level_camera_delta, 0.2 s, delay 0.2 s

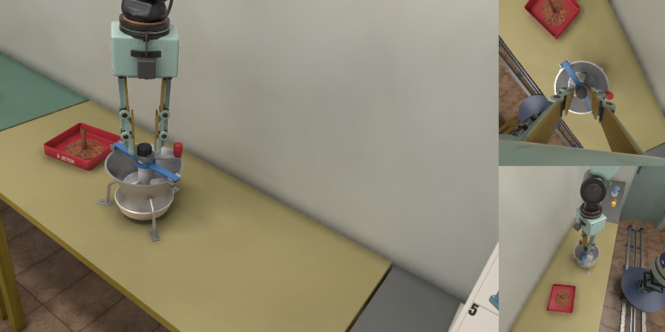R -156 527 842, 0 100 1, 97 0 24, 40. Camera 714, 7 55 83, 99 -12 0

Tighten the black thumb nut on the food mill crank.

R500500500500422500500
